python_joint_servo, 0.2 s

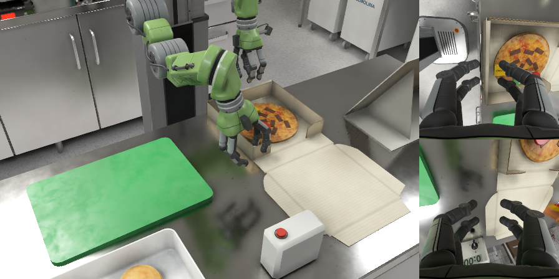R joints 4 34 23 62 141 146 35, 648 -157 104, 12 30 -95, -3 95 30, 40, tips 18 -28 147, 18 28 147, -18 28 146, -18 -28 147. L joints -35 -58 92 88 54 -148 -87, 340 52 99, 18 0 -98, 98 1 18, 34, tips 18 25 147, 18 -25 147, -18 -26 147, -18 25 147. Torso joints 721. Base. Camera 1278 -630 780, -67 39 -63, 50 87 0
right.servo_j([0.066, 0.589, 0.403, 1.088, 2.459, 2.548, 0.616])
right.gripper.move(0.040)
right.move_thumb(0.018, -0.028, 0.147)
right.move_index(0.018, 0.028, 0.147)
right.move_middle(-0.018, 0.028, 0.146)
right.move_ring(-0.018, -0.028, 0.147)
left.servo_j([-0.603, -1.017, 1.602, 1.534, 0.942, -2.589, -1.523])
left.gripper.move(0.034)
left.move_thumb(0.018, 0.025, 0.147)
left.move_index(0.018, -0.025, 0.147)
left.move_middle(-0.018, -0.026, 0.147)
left.move_ring(-0.018, 0.025, 0.147)
torso.move(0.721)
base.move(0.000, 0.000, 0.000)

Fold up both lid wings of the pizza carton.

right.servo_j([0.081, 0.676, 0.350, 0.950, 2.509, 2.528, 0.629])
right.move_index(0.018, 0.028, 0.146)
right.move_middle(-0.018, 0.028, 0.147)
left.servo_j([-0.541, -0.929, 1.560, 1.422, 1.039, -2.621, -1.526])
left.move_middle(-0.018, -0.025, 0.147)
torso.move(0.720)
